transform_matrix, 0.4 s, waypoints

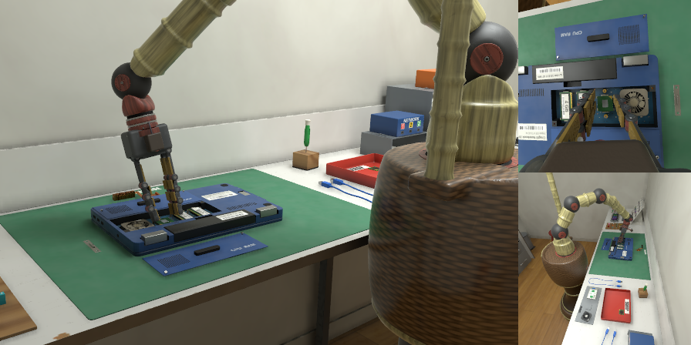R 486 420 53, -27 -10 -96, 5 99 -12, 38. Base. Camera -498 965 448, 74 -61 -27, -63 -78 2
matrix: -0.963 0.046 -0.265 0.486 0.076 0.992 -0.102 0.420 0.258 -0.118 -0.959 0.053; gripper: 0.038
base: 0.000 0.000 0.000

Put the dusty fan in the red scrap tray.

matrix: -0.791 0.569 -0.225 0.489 0.576 0.816 0.037 0.430 0.204 -0.100 -0.974 0.078; gripper: 0.062
